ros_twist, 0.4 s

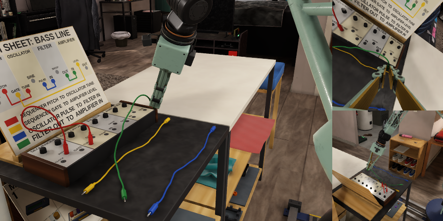R 756 541 935, 23 41 -88, 92 22 34, 11. Camera -61 94 1298, 82 42 -40, 45 -90 -2

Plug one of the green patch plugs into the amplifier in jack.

twist: {linear: {x: -0.040, y: 0.078, z: -0.008}, angular: {x: 0.56, y: 0.68, z: -0.46}}
gripper: {position: 0.000}
